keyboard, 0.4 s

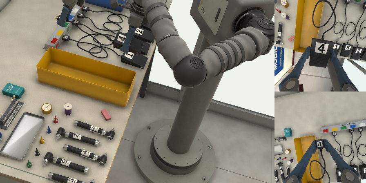R -179 877 1142, -31 95 9, 26 0 97, 22. L 81 878 1052, -15 99 4, 23 0 97, 69. Camera 1087, 10 74 67, 99 -13 0

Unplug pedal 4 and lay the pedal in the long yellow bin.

R> a12 r1 s54 j1 x22 L> a23 r2 s41 e1 x10
